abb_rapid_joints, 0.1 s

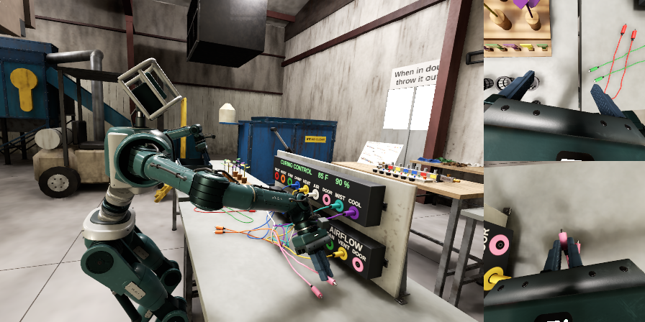R joints 80 63 -95 76 52 -76 97, 528 -568 60, 18 -56 -81, -96 -28 -1, 13. L joints -29 89 47 121 92 -85 16, 396 386 223, 36 -9 -93, -25 -97 0, 110. Torso joints 336. Base. Camera 77 -1038 469, 35 92 -16, 94 -35 5
T_ROB_R: MoveAbsJ [80.5,63.5,-95.3,76.4,51.6,-75.8,96.7], vmax, fine, tool0;
T_ROB_R: g_MoveTo 13.5;
T_ROB_L: MoveAbsJ [-29.2,88.7,47.4,121.3,92.2,-85.1,16.2], vmax, fine, tool0;
T_ROB_L: g_MoveTo 110.0;
Set_torso [335.5];
Set_base [0.0,0.0,0.0];

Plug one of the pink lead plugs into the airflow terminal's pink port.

T_ROB_R: MoveAbsJ [83.0,71.0,-96.5,84.8,51.9,-67.8,83.6], vmax, fine, tool0;
T_ROB_R: g_MoveTo 0.0;
T_ROB_L: MoveAbsJ [-29.1,88.8,47.4,121.2,92.3,-85.2,16.3], vmax, fine, tool0;
Set_torso [334.5];
